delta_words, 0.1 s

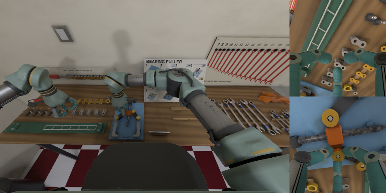R -137 509 355, 0 100 0, -65 0 -76, 19, tips 0 -17 146, 15 10 146, -15 8 146. L -434 459 319, 0 100 0, -87 0 49, 24, tips 0 20 133, 17 -10 133, -17 -10 133. Base. Head 0 46. Camera 559, 0 73 69, 100 0 0

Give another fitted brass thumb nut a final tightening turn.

R right 0 cw 3 close 15t500519490i478486485m521488486 L right 0 close 1t500500500i500500500m500500500 B500500500
